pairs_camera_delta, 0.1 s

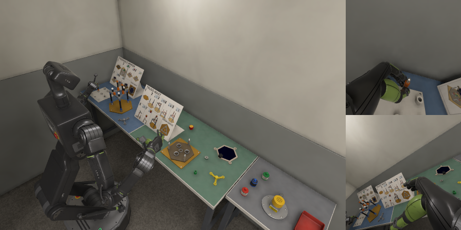R -128 109 1076, -49 -29 82, 86 -29 42, 96, tips 15 -12 123, 21 106 124, 4 106 125, -13 107 122, -28 104 102. L -747 -292 2004, 25 3 97, 93 25 -25, 6, tips 15 -34 124, 24 -55 126, 6 -57 126, -10 -40 64, -21 -39 57. Base. Camera 1141, 4 -78 -63

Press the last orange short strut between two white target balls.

R: rotation rx=+0.1 ry=+0.0 rz=+0.0 thumb thumb_x=+0 thumb_y=+0 thumb_z=+0 index index_x=+0 index_y=+0 index_z=+0 ring ring_x=+0 ring_y=+0 ring_z=+0 | L: position x=+1 y=-12 z=-10 grip=-6 thumb thumb_x=+1 thumb_y=-8 thumb_z=-2 index index_x=-1 index_y=+3 index_z=-1 middle middle_x=+0 middle_y=+5 middle_z=-2 ring ring_x=+0 ring_y=+0 ring_z=-3 little little_x=+1 little_y=-1 little_z=-2 | base forward=+0 left=+0 turn_left=+0.0
